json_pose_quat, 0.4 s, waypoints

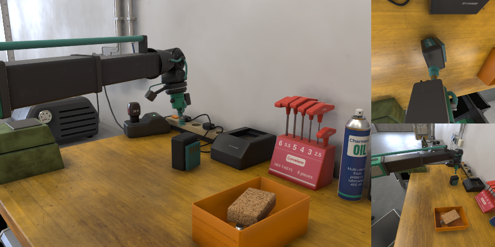R 836 -414 130, -10 -17 -98, -51 -83 20, 40. Camera -246 -548 444, 96 11 -27, 11 -99 -1
{"arm": {"position": [0.836, -0.414, 0.130], "rotation": [0.096, 0.957, -0.271, -0.027], "gripper": 0.040}}

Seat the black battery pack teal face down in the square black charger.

{"arm": {"position": [0.853, -0.386, 0.114], "rotation": [0.309, 0.911, -0.258, -0.087]}}
